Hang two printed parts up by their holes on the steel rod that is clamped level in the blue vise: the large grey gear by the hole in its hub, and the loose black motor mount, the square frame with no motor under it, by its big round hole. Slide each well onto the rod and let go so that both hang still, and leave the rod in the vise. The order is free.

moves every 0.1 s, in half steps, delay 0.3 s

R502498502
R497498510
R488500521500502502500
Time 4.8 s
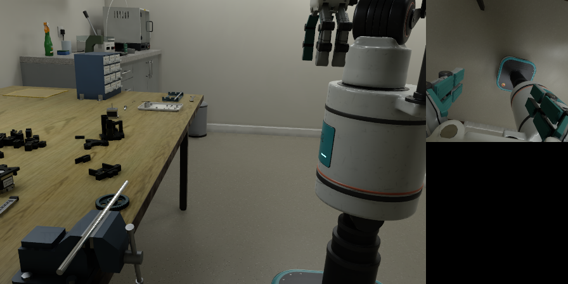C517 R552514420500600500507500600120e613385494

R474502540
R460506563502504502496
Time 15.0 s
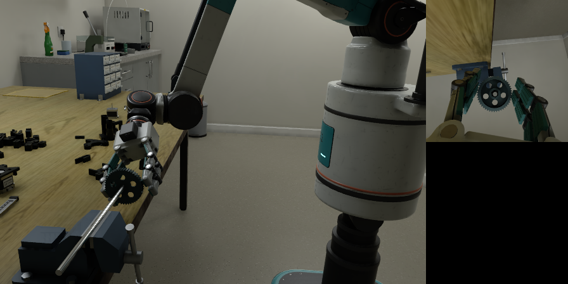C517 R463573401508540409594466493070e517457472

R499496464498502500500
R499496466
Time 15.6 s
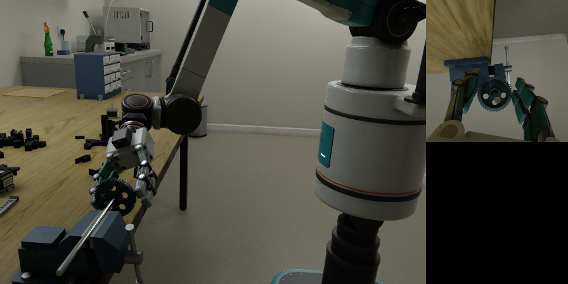C517 R462573389507540408594466493070e518458465

hold
R502496500
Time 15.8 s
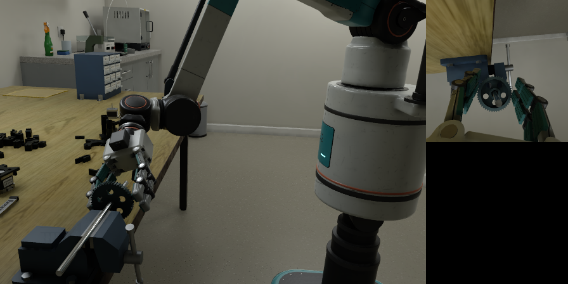C517 R462573386507540408594466492070e518459463

hold
hold
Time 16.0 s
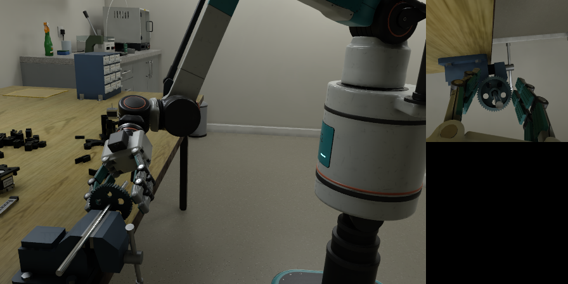C517 R462573385507540409594466493086e519459463

hold
R501492510
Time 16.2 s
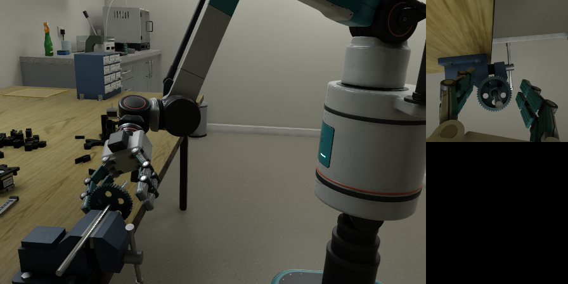C517 R462573385507540408594466492088e519459463

R500488522502498502500
R498484546505492509500
R496480568511486515503
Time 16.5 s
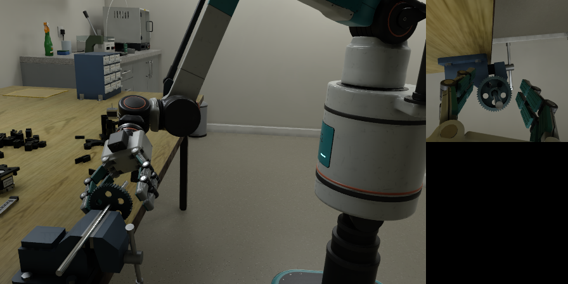C517 R462573385507540408594466493088e519459463

R492476590518476522500
R486478603523468528504
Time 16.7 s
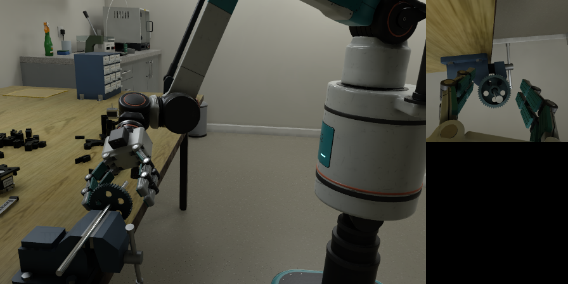C517 R462571390508542409595469494088e518456466

R477484612525464530500
R469488616525460530500
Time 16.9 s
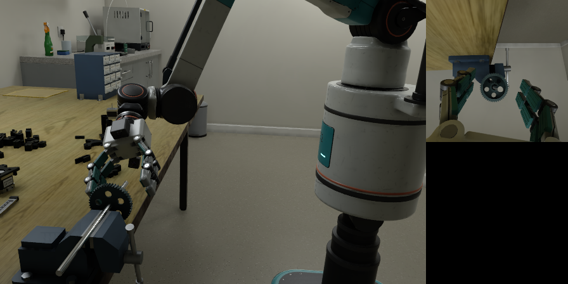C517 R461569399512548413597477501091e519451471

R463494617525458528500
R459500615524456526504
